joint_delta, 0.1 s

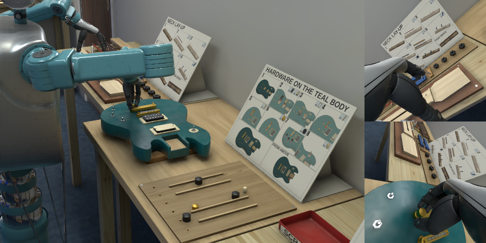R joints 108 37 -109 128 55 -53 61, 419 -52 944, -1 -1 -100, 72 69 -2, 20, tips 15 28 124, 25 63 125, 6 64 125. L joints 52 77 -25 137 68 -87 51, 420 318 1048, 0 0 -100, -100 0 0, 96, tips 15 12 123, 21 -106 124, 4 -106 125. Torso joints 286. Base. Camera -294 -1509 1612, 49 77 -41, 85 -53 1

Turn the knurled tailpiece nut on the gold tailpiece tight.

R551510439447667660207501t500502500i499502500m500500500 L499500499500499501500500
